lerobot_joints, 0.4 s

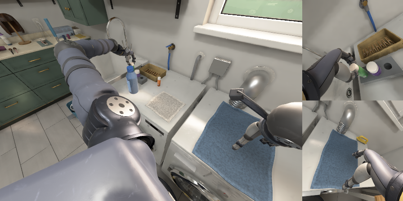R joints 104 12 -90 116 -113 95 -77, 439 49 197, 0 0 -100, 100 0 0, 96, tips 15 -12 123, 24 105 124, 6 106 125, -10 40 66, -22 39 60. L joints 56 107 -79 60 135 -33 -34, 322 840 128, 15 9 -99, -85 -49 -17, 23, tips 15 -25 124, 23 -63 125, 6 -63 125, -10 -43 56, -22 -42 51. Torso joints 677. Base. Head 62 47. Camera 88 71 539, 32 60 -73, 88 -47 0
{"right_j1.pos": 103.9, "right_j2.pos": 11.7, "right_j3.pos": -90.2, "right_j4.pos": 115.6, "right_j5.pos": -112.5, "right_j6.pos": 95.3, "right_j7.pos": -77.1, "right_grip.pos": 100, "right_thumb_x.pos": 15.1, "right_thumb_y.pos": -12.3, "right_thumb_z.pos": 123.0, "right_index_x.pos": 23.7, "right_index_y.pos": 105.4, "right_index_z.pos": 124.3, "right_middle_x.pos": 5.9, "right_middle_y.pos": 106.3, "right_middle_z.pos": 125.3, "right_ring_x.pos": -9.8, "right_ring_y.pos": 39.8, "right_ring_z.pos": 65.9, "right_little_x.pos": -21.6, "right_little_y.pos": 38.8, "right_little_z.pos": 60.0, "left_j1.pos": 55.7, "left_j2.pos": 106.6, "left_j3.pos": -79.5, "left_j4.pos": 60.0, "left_j5.pos": 134.7, "left_j6.pos": -32.7, "left_j7.pos": -34.0, "left_grip.pos": 24, "left_thumb_x.pos": 14.9, "left_thumb_y.pos": -25.0, "left_thumb_z.pos": 124.1, "left_index_x.pos": 23.5, "left_index_y.pos": -62.6, "left_index_z.pos": 125.2, "left_middle_x.pos": 5.7, "left_middle_y.pos": -62.9, "left_middle_z.pos": 125.4, "left_ring_x.pos": -10.1, "left_ring_y.pos": -43.3, "left_ring_z.pos": 55.7, "left_little_x.pos": -22.0, "left_little_y.pos": -42.0, "left_little_z.pos": 50.6, "t1.pos": 677.4, "forward.pos": 0.0, "left.pos": 0.0, "turn_left.pos": 0.0, "pan.pos": 62.0, "tilt.pos": 47.0}

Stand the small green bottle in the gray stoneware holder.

{"right_j1.pos": 103.9, "right_j2.pos": 11.7, "right_j3.pos": -90.2, "right_j4.pos": 115.6, "right_j5.pos": -112.5, "right_j6.pos": 95.3, "right_j7.pos": -77.1, "right_grip.pos": 100, "right_thumb_x.pos": 14.9, "right_thumb_y.pos": -12.0, "right_thumb_z.pos": 123.1, "right_index_x.pos": 23.1, "right_index_y.pos": 105.6, "right_index_z.pos": 124.3, "right_middle_x.pos": 5.9, "right_middle_y.pos": 106.3, "right_middle_z.pos": 125.3, "right_ring_x.pos": -9.9, "right_ring_y.pos": 39.9, "right_ring_z.pos": 65.9, "right_little_x.pos": -21.3, "right_little_y.pos": 38.4, "right_little_z.pos": 60.6, "left_j1.pos": 56.7, "left_j2.pos": 106.1, "left_j3.pos": -81.7, "left_j4.pos": 60.1, "left_j5.pos": 135.9, "left_j6.pos": -31.5, "left_j7.pos": -35.2, "left_grip.pos": 8, "left_thumb_x.pos": 15.5, "left_thumb_y.pos": -39.7, "left_thumb_z.pos": 120.2, "left_index_x.pos": 23.2, "left_index_y.pos": -55.9, "left_index_z.pos": 123.3, "left_middle_x.pos": 5.5, "left_middle_y.pos": -55.7, "left_middle_z.pos": 122.4, "left_ring_x.pos": -10.4, "left_ring_y.pos": -42.7, "left_ring_z.pos": 56.0, "left_little_x.pos": -21.6, "left_little_y.pos": -42.0, "left_little_z.pos": 50.5, "t1.pos": 677.4, "forward.pos": 0.0, "left.pos": 0.0, "turn_left.pos": 0.0, "pan.pos": 61.8, "tilt.pos": 47.0}
